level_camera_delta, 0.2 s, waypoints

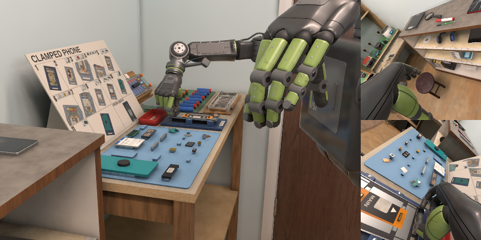R -22 359 1228, 1 100 -1, -33 0 -94, 3, tips 18 34 106, 19 58 108, 7 44 65, -10 42 58, -22 41 52. L 127 111 428, 0 100 -1, 81 1 59, 96, tips 15 12 123, 21 -106 124, 4 -106 125, -13 -107 122, -28 -104 102. Base. Camera 388, 0 29 96, 100 -1 0

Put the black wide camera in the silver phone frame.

R500502500500500500497t500503499i501497498m500500500r500500500l500500500
